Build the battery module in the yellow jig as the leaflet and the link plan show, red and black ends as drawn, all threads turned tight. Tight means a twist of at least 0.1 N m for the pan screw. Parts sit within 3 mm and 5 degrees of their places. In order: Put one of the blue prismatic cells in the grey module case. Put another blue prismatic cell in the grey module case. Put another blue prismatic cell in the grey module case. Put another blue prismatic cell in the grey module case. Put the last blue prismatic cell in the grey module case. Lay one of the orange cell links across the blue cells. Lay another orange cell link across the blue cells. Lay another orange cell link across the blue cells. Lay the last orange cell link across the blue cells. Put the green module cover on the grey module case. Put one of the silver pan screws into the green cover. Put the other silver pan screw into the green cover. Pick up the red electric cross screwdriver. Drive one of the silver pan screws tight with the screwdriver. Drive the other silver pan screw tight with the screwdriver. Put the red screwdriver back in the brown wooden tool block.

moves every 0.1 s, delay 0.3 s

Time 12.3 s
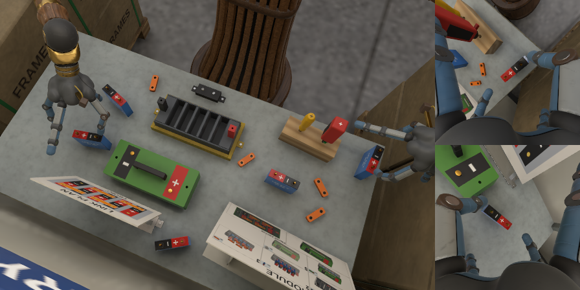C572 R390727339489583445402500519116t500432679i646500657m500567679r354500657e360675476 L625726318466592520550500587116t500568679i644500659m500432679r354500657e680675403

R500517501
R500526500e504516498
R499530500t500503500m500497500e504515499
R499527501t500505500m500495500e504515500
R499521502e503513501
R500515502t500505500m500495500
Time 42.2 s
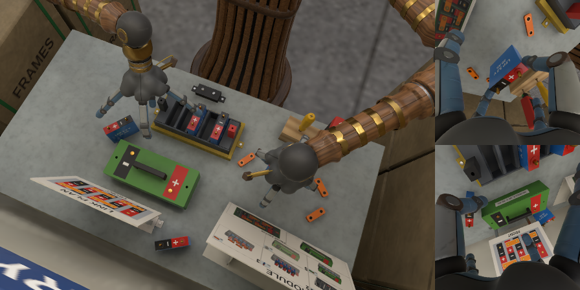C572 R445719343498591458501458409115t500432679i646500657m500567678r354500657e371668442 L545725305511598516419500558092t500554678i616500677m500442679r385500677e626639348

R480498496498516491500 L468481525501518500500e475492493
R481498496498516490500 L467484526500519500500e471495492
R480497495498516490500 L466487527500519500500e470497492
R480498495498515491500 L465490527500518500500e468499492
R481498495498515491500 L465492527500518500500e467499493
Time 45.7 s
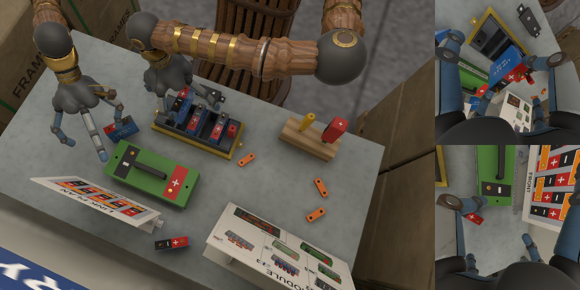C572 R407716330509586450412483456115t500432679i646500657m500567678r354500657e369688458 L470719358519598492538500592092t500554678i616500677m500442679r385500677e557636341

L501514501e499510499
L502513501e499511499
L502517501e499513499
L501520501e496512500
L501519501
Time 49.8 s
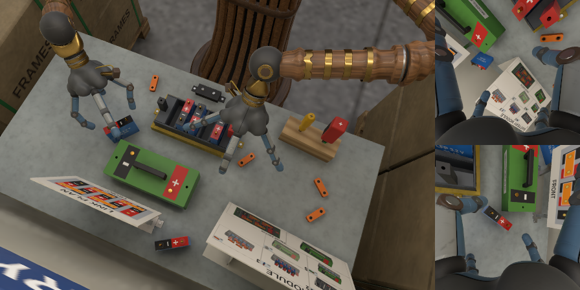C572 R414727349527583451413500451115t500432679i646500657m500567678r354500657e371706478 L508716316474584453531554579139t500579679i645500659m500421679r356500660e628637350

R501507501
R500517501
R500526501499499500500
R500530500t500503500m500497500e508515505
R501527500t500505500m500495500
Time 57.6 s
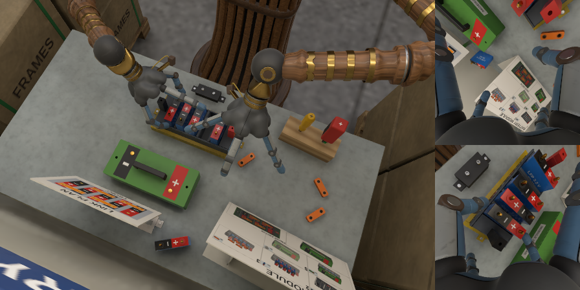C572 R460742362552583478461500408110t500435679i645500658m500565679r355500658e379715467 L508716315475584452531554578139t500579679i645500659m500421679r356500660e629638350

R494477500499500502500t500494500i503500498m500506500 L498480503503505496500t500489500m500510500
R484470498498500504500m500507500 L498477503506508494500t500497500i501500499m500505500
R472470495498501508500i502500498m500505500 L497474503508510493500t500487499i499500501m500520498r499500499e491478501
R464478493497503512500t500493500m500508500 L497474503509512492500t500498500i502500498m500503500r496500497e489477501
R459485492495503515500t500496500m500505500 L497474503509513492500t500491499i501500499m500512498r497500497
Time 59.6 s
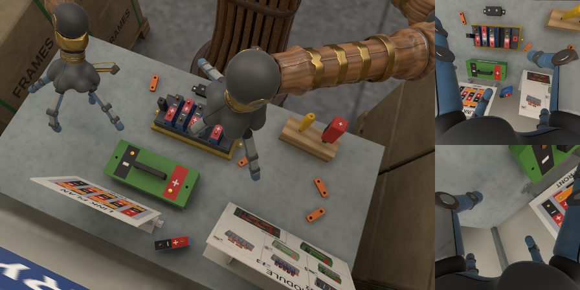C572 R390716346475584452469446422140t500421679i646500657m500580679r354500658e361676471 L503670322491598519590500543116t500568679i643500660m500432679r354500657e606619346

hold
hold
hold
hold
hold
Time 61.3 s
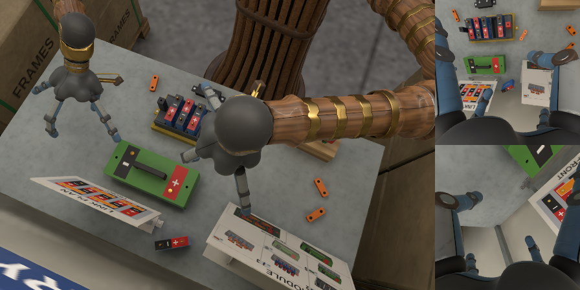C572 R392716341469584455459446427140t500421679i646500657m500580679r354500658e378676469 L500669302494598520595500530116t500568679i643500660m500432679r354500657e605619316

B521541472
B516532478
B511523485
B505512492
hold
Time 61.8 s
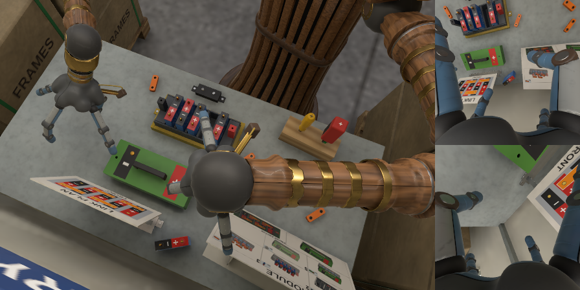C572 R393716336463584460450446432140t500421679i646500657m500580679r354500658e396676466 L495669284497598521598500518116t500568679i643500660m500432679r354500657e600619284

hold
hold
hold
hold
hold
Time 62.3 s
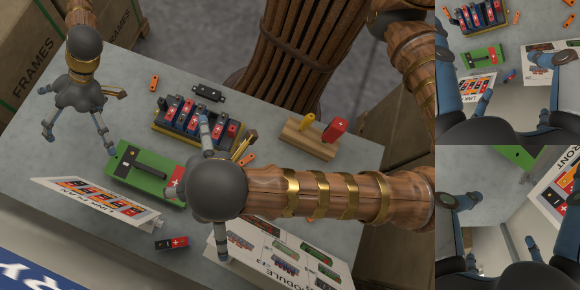C572 R392716336462584460449445434140t500421679i646500657m500580679r354500658e400676465 L494669282497598520599500516116t500568679i643500660m500432679r354500657e599619277

hold
hold
hold
L500500500
L495504494
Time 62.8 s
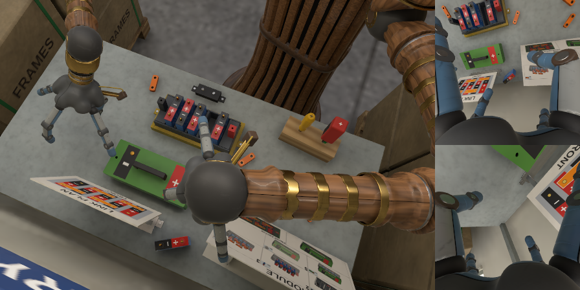C572 R392716336463584460449446434140t500421679i646500657m500580679r354500658e400676465 L494669282497598520599500516116t500568679i643500660m500432679r354500657e599619277

L489509487
L480515479
L473521472e466514500
L470525469e462515502
L469527469e460519503
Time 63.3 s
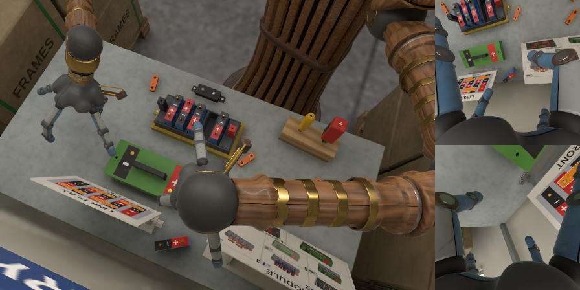C572 R392716336463584460449446434140t500421679i646500657m500580679r354500658e400676465 L490672277497598521599500516116t500568679i643500660m500432679r354500657e596621276

L470530470e460521505
L472533471e460520507
L475537474
L477540478
L481545483
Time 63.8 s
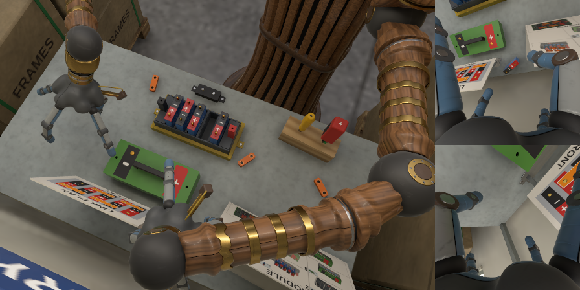C572 R392716336463584460449446434140t500421679i646500657m500580679r354500658e400676465 L473687260498598522599499515116t500568679i643500660m500432679r354500657e576630277

L486549489e477527507
L494550496e490525503
L500548501r491496493e498527499
L504538504r489495491e504522498
L505525505r490494491
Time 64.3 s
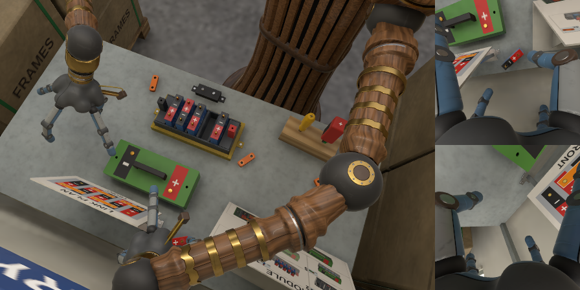C572 R392716336463584460449446434140t500421679i646500657m500580679r354500658e400676465 L462711251498598521599499517116t500568679i643500660m500432679r362504664e560643280

L504512503r493494493
L502501501r494495494
Lr493496493
hold
L501500500r492497492
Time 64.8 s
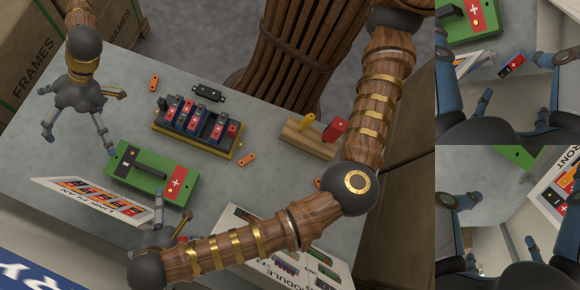C572 R392716336463584460449446434140t500421679i646500657m500580679r354500658e399676465 L463727253497598520599499517116t500568679i643500660m500432679r357500661e562652279

L501507500r491497492
L502517500r491497491
L502526500501502501500r491498491
L501530499t500497500i503500497m500503500r495499495
L501528499t500495500m500505500r498500498e493516504
L502522499t500495500r499500499
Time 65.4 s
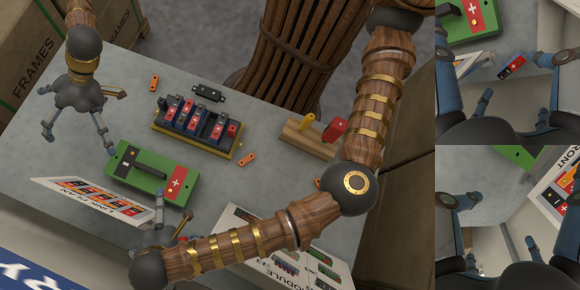C572 R392716336463584460449446434140t500421679i646500657m500580679r354500658e399676465 L463732254497598520599499517116t500568679i643500660m500432679r355499658e562656279

L502515499t500495500i503500497m500505500
L502510500t500495500m500506500
L501505501t500495500
L501501500500501501500t500495500m500506500
L501499500t500494500m500506500
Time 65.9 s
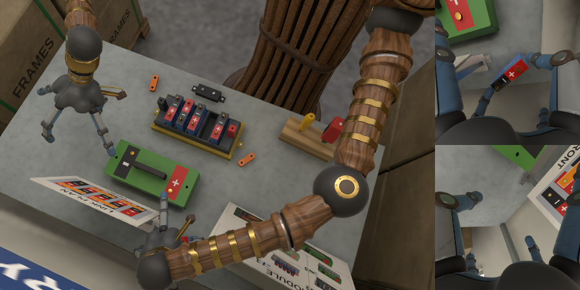C572 R392716336463584460449446434140t500421679i646500657m500580679r354500658e399676465 L463744253497598521599499516104t500562679i643500661m500438679r356501659e562662279

Lt500499499m500502499
L501498500t500487497i502500498m500518495r501499501
L501490500t500475492i498500501m500535488r506499505
L501479501t500466487i495500504m500547480r508499506
L502465502500497500500i493500505r508499506e501482500
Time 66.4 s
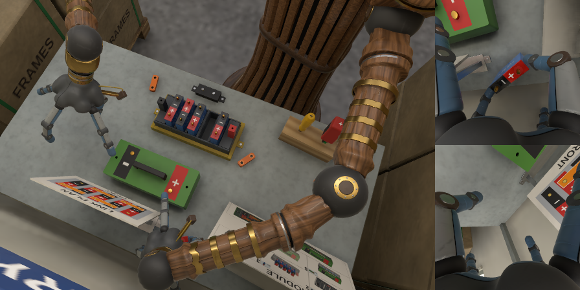C572 R392716336463584460449446434140t500421679i646500657m500580679r354500658e399676465 L463745253497598521599500516097t500558679i642500661m500442679r356501659e562663279

L504453502500493500500t500467488i495500504m501547480r508500506e504476498
L505448502500488500500i497500502r508500505e508475498
L505448503500484500500i499500500r508500505e509476498
L504448505501482500500r508500505e511475499
L506449507501482500500i501500499r508500505e511473499
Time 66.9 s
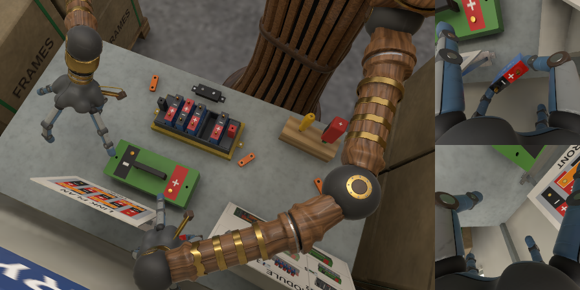C572 R392716336463584460449446434140t500421679i646500657m500580679r354500658e399677465 L464727254494598520596500527092t500555678i630500671m499443679r368500668e566652277

L509451510501482500500r509500505e514473499
L511452512501482500500r509500504e515476499
L514454516500483500500e519474500
L517458522501483500500e523475500
L522466529501483500500e528477500
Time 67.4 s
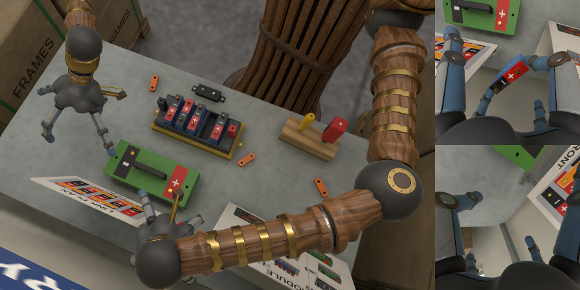C572 R392716336463584460449446434140t500421679i646500657m500580679r354500658e399676465 L466703257488598517583500556092t500555678i624500674m500443679r379500674e574639276

L526476534501483500500e532480500
L529490538501482500500e534485500
L529502539501483500500e532489500
L527510541501485500500e526491501
L523513544501487500500e520492502
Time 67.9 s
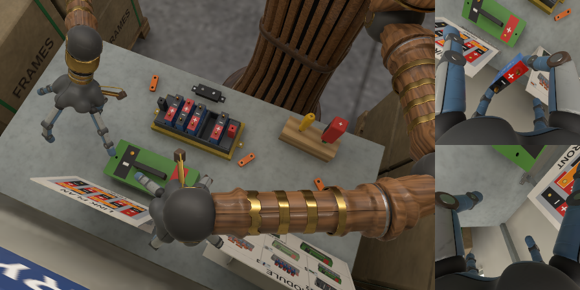C572 R392716336463584460449446434140t500421679i646500657m500580679r354500658e399677465 L477685272483598511559501581092t500555678i624500674m500443679r384500676e591624276

L518515547501492500500e511496501
L514515549
L510515550e496518494
L508515550
L506515549
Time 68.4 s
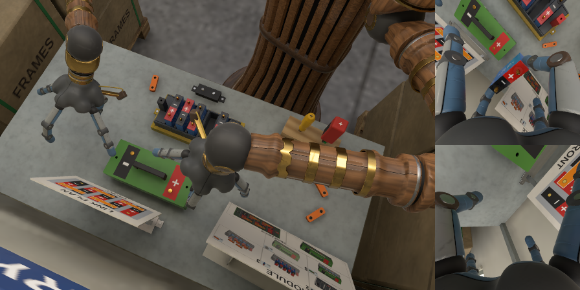C572 R392716336463584460449446434140t500421679i646500657m500580679r354500658e399676465 L489694299481598507538501592092t500555678i624500674m500443679r384500676e606617278

L505514550
L504514551e477501501
L503514551e474500502
L501513549e471502502
L500512545e470501503
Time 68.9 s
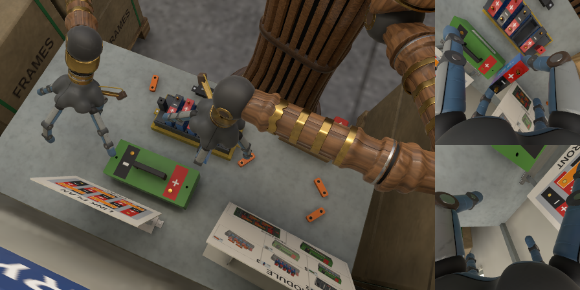C572 R392716336463584460449446434140t500421679i646500657m500580679r354500658e399676464 L491703327481598507539501592092t500555678i624500674m500443679r384500676e597621277

L500509536e475501503
L502506524e483502503
L502502511e492503501
L502498504e498503499
L502497500501500501500e502502499
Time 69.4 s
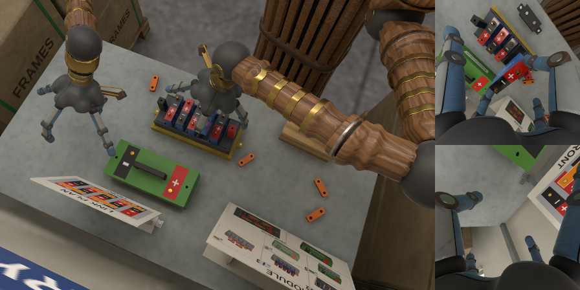C572 R392716336463584460449446434140t500421679i646500657m500580679r354500658e399676464 L490710348481598507539501592092t500555678i624500674m500443679r384500676e584620278

L502498500e502502499
Le500502500
hold
hold
L501509500500500500500
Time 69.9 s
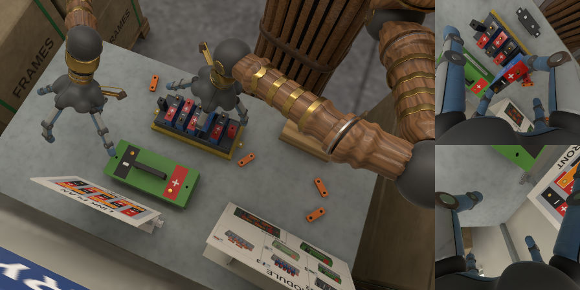C572 R392716336463584460449446434140t500421679i646500657m500580679r354500658e399676464 L490710350480598508539500592092t500555678i624500674m500443679r384500676e582620279

L500521501
L500530501500500499500e488517498
L501533501e489517498
L502528501e492517498
L502520500e495514498
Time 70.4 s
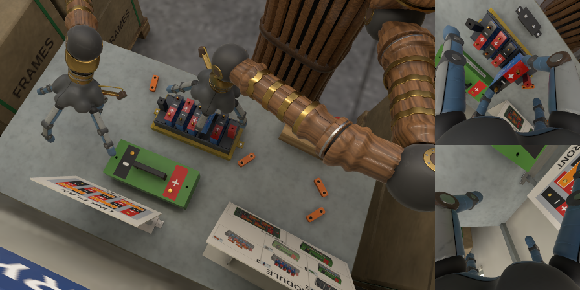C572 R392716336463584460449446434140t500421679i646500657m500580679r354500658e399676465 L490717350481598508539500592092t500555678i624500674m500443679r384500676e580623278

L502514500e496511499
L502513501e498511498
L502517500e496514499
L502520500e495516499
L502519500e496513499
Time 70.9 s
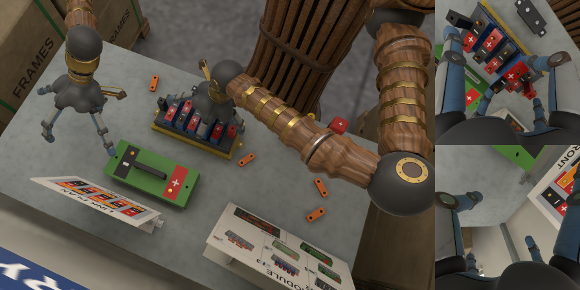C572 R392716336463584460449446434140t500421679i646500657m500580679r354500658e399676465 L490731350482598508539500592092t500555678i624500674m500443679r384500676e576631277

L501517500t500475492i504500498m501537487r501500501
L501509500t500491498i501500499m500513497r501500500
Lt500501500i501500500m500499500r500500499
Lt500501500i499500501r499500500
Lt500501500i496500503m500499500r499500500
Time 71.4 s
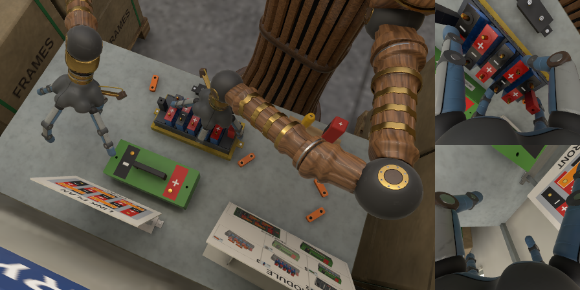C572 R392716336463584460449446434140t500421679i646500657m500580679r354500658e399677464 L490742350482598508539500592093t500556679i626500673m500443679r384500677e574639276

Lt500502500m500499500
Lt500505500i507500496m500495500r491500495
Lt500508500m500493500r483500491
Lt500506500i516500489m500495500r483500490
Lt500502500m500498500r485500490
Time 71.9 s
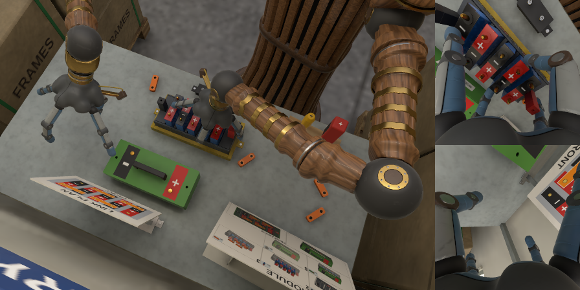C572 R392716336463584460449446434140t500421679i646500657m500580679r354500658e399677464 L490742350482598508539500592100t500560679i621500676m500439679r382500676e574639276

Li515500488r487500490
hold
Lr493500495
Li509500492r496500497
hold
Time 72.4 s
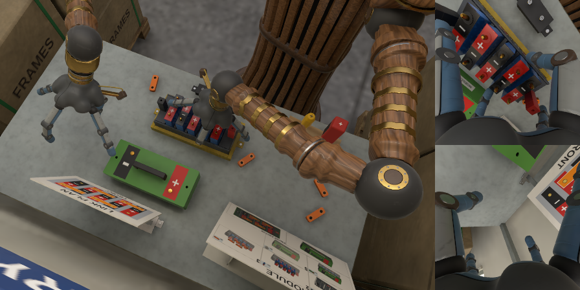C572 R392716336463584460449446434140t500421679i646500657m500580679r354500658e399677464 L490742350482598508539500592110t500565679i638500665m500435679r358500661e574639276

Li505500496
Rt500495501i495500504m500505501r505500504 Li505500496
Rt500485502i484500512m500514502r516500512 Li503500497
Rt500478502i472500518m500523501r528500518 Li501500499
Rt500478500i470500517m500524499r530500517 Li501500499
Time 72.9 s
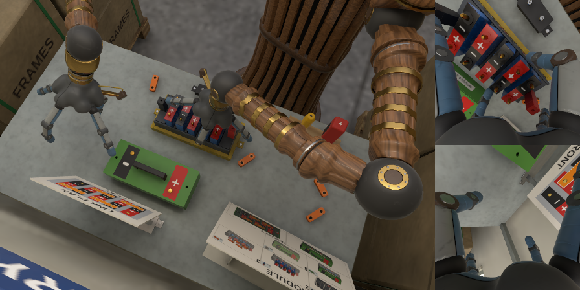C572 R392716336463584460449446434140t500420679i646500658m500580679r354500658e399677464 L490742350482598508539500592110t500565679i644500659m500435679r355500658e574639276

Rt500487499i478500511m500517498r522500511 Li503500497
Rt500490498 Li503500497
hold
Rt500498499
R503499501t500507500i496500500m500497500r504500500 L502498501
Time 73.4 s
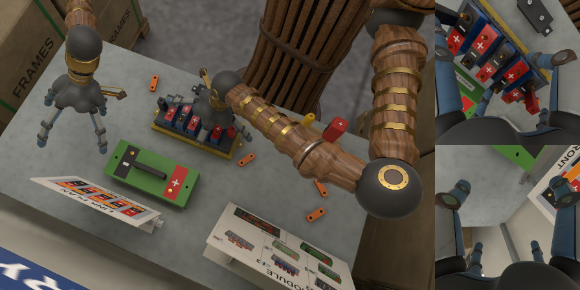C572 R392716336463584460449446434195t500393680i613500678m500608679r388500678e399677464 L490742350482598508539500592110t500565679i644500659m500435679r354500658e574639276

R511498503501499500500t500506500i494500500m500495500r506500500 L502490501
R520496507502498500500t500507500i493500500m500492500r507500500 L501479500
R528495510506494500500t500508500i490500500r510500500 L501465500e507478502
R534495512510489500500t500505502i491500503m500490503r509500503 L503456499500501500500e511471503
R537494513512487499500t500498500i499500500m500499500r500500499 L507455489499504500500
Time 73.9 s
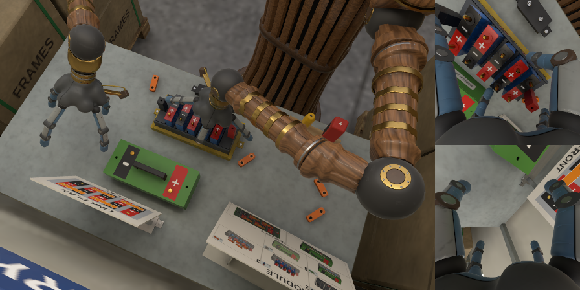C572 R396716337463584461450447432189t500396679i604500679m500604679r396500679e399676465 L490737350481598508539500592110t500565679i644500660m500435679r354500658e575636276

R537494512512486498500t500501499i497500499m500494499r502500499e497482488 L511459477499508500500
R537495511512485498500t500507498i493500498m500492498r507500498e497481488 L513469471499513500500
R536495512512485498500t500511499i491500499m500490499r510500499 L514478470499517500500
R536495512511485497500t500511500i489500500m500488500r511500500 L514483471499518500500
R536495513511485496500t500508500i488500500m500487500r512500500 L513484471499518501500
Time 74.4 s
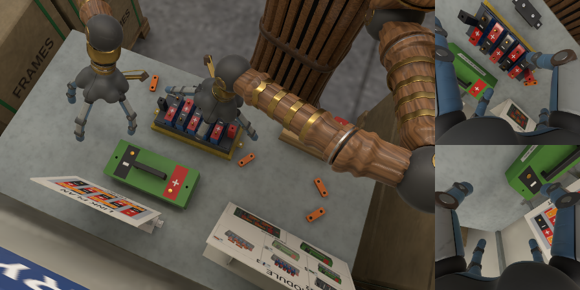C572 R414714344471591469466461414176t500400679i597500680m500596679r403500679e398669462 L493717343482598508547501588110t500565679i644500660m500435679r354500658e585624277

R536495513511485496500t500506500i488500500m500487500r512500500 L513484471499518501500e529506497
R536495512510485496500t500506500i488500500m500488500r512500500 L514484471499518500500e526505498
R536495512509485496500t500507500i488500500m500488500r512500500 L513484471499518501500e524507499
R536495513509485495500t500508500i488500500m500488500r512500500e500489484 L513485471499518501500e522508499
R536495513509484494500t500509500i488500500m500488500r512500500e500476485 L513484471499518501500
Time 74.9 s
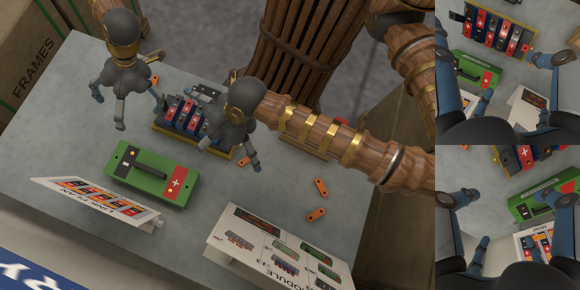C572 R433712352483597482492480402143t500415679i580500679m500578679r421500679e397662456 L500707327484598513575504567110t500565679i644500660m500435679r354500658e604625275

R535495513509484494500t500509500i488500500m500488500r512500500 L513484471499517501500
R536495513508485494500t500510500i488500500m500488500r512500500 L513484472499517501500
R536496512507486494500t500512500i488500500m500488500r512500500 L513484472499518501500
R530497511505490496500t500512500i488500500m500488500r512500500 L513484471499518502500
R523497509t500512500i488500500m500488500r512500500e501490490 L512484472499518502500e510505501
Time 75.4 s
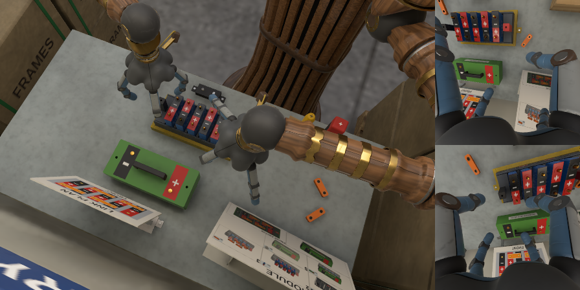C572 R453709360495600494520496402113t500428679i562500679m500560679r438500679e397654449 L508698311486598517593507537110t500565679i644500660m500435679r354500658e618629275

R513498505501499499500t500512500i488500500m500488500r512500500e501489495 L512484472499517502500
Rt500512500i488500500m500489500r512500500 L512483472499517502500
R500499501t500512500i494500500m500495500r505500500 L512484472499518502500
R500499501500500499500t500512500i494500500m500496500r505500500 L512484472499518502500
Rt500511500r503500500 L512485472499517502500e500503499
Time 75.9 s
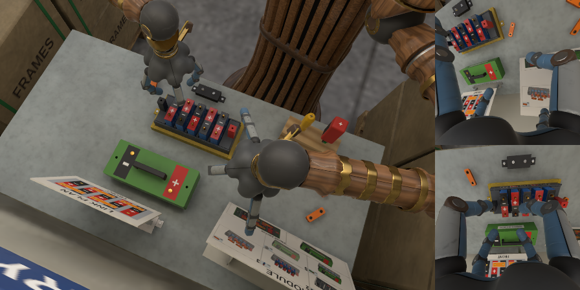C572 R465708364499600500532500405077t500447679i545500679m500543679r456500679e398651442 L515690294488597521599512503110t500565679i644500660m500435679r354500658e626634275

Rt500506497i486500495m500486495r514500495 L513484472499517502500
Rt500501500i499500500m500499500r502500500 L514483471499517502500
Rt500502500i496500499m500497499r504500499 L514483470500515502500e498498500
Rt500511497i489500495m500490495r511500495 L511485474500509501500e501486503
Rt500502501i503500501m500503501r497500501 L508489481499504500500e500479504
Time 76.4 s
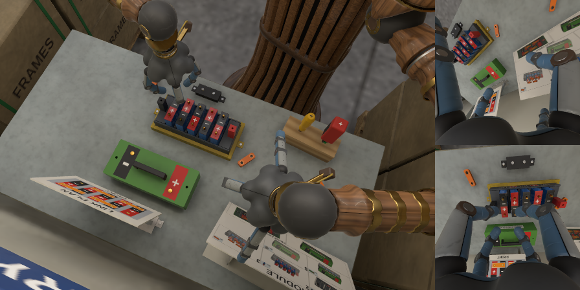C572 R465708364500600500532500405050t500462677i531500677m500531676r468500677e398651443 L523680276491597524592517465110t500565679i644500660m500435679r354500658e630638275

Ri506500502 L504493492e500486503
L501497499e499495501
hold
Rm500502501
hold
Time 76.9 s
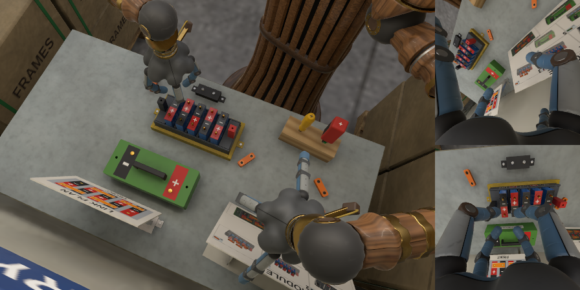C572 R465708364500600500532500405050t500465679i534500678m500534678r466500678e398651443 L527675267492596525588519457110t500565679i644500660m500435679r354500658e631631277

hold
L500499502
L499499502
L499499502
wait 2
B499498501
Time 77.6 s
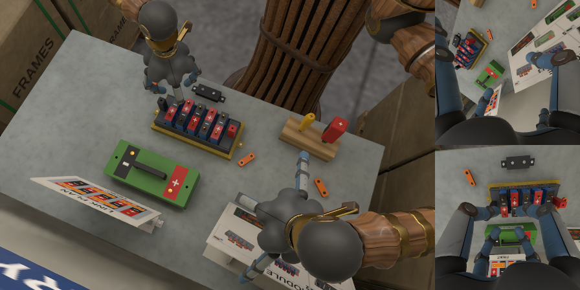C572 R465708364500600500532500405053t500464679i536500679m500537679r464500679e398651443 L527675267492597525588518457110t500565679i644500660m500435679r354500658e631631277

B497490505
B494479511
B490469517
B487460521
B485452524
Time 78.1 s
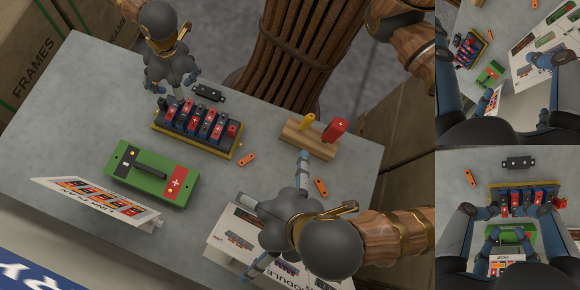C572 R465708365500600500533500406053t500464679i536500679m500537679r464500679e397651443 L528675269492596525589519458110t500565679i644500660m500435679r354500658e631631279

B484445528
B483441531
B482439532
B482439532
B482440531
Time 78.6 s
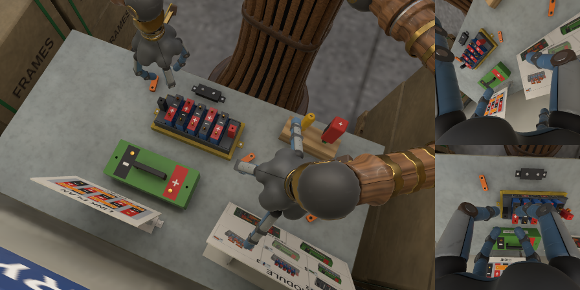C572 R456708378500600500542500409053t500464679i536500679m500537679r464500679e383651449 L527675288489597524592518466110t500565679i644500660m500435679r354500658e629631305

B483443530
B484448527
B486455523
B489464519
B492474514
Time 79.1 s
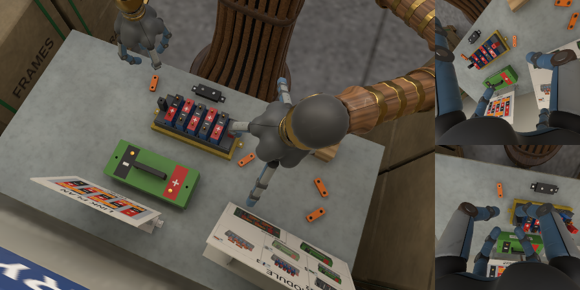C572 R443708392500600500552500415053t500464679i536500679m500537679r464500679e362651453 L524675312487597522596518478110t500565679i644500660m500435679r354500658e624631341

B495484509
hold
hold
hold
hold
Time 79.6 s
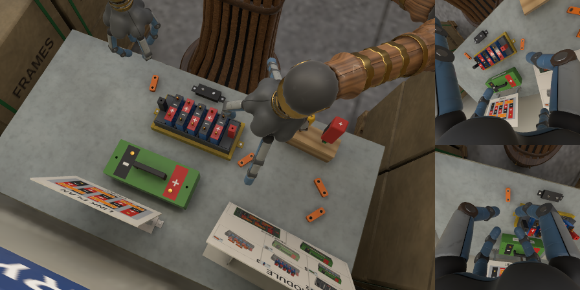C572 R436708399500600500557500418053t500464679i536500679m500537679r464500679e351651455 L522675323486597521597518483110t500565679i644500660m500435679r354500658e620631360

hold
hold
hold
hold
hold
